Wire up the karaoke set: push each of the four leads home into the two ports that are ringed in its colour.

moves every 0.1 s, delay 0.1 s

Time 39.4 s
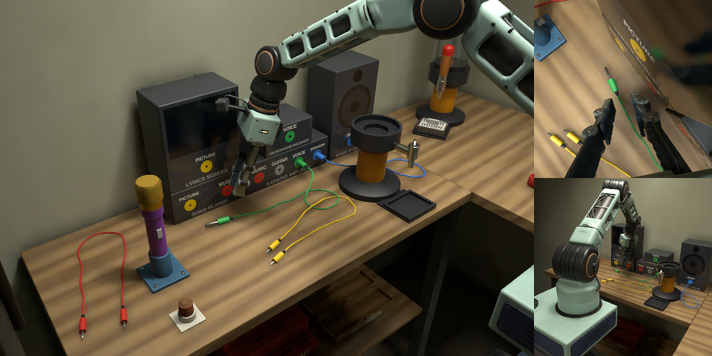C532 R478649470469595490468499595028e565546431

R492503494499493501500
hold
hold
hold
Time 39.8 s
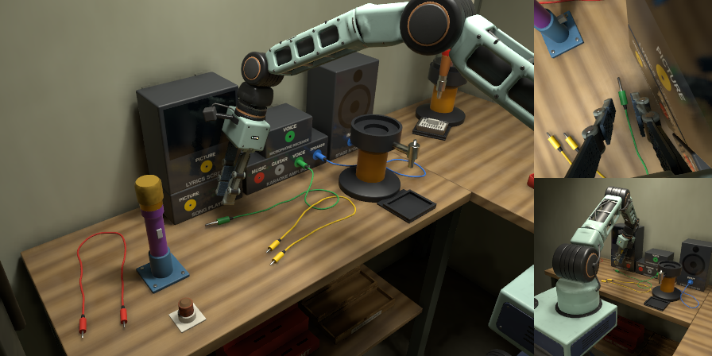C532 R474651467470594485455500589028e563551433

R499507499
R498515498500501500500
R498522497500502500500
R498524498500502500500
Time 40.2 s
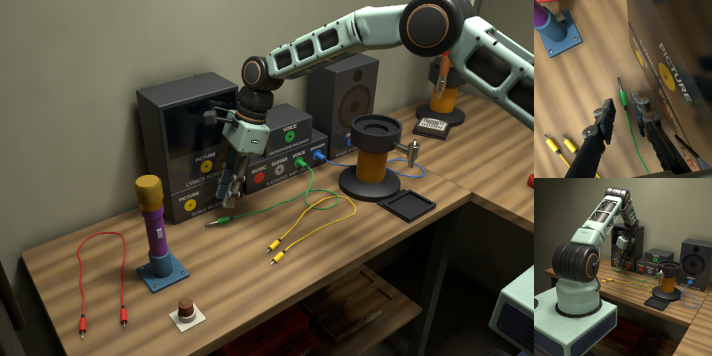C532 R473656466470594485456500590028e561553433

R499522499
R500519499500501500500
R500514500
R500509500
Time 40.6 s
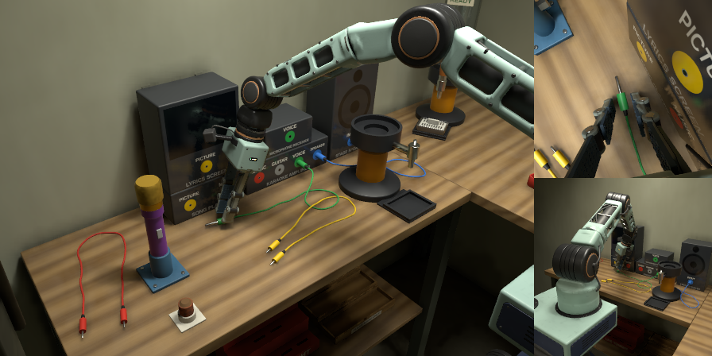C532 R473665466470594485458500591028e560558434

R500504500
hold
hold
R501502500500500500490
R501502500500500500490
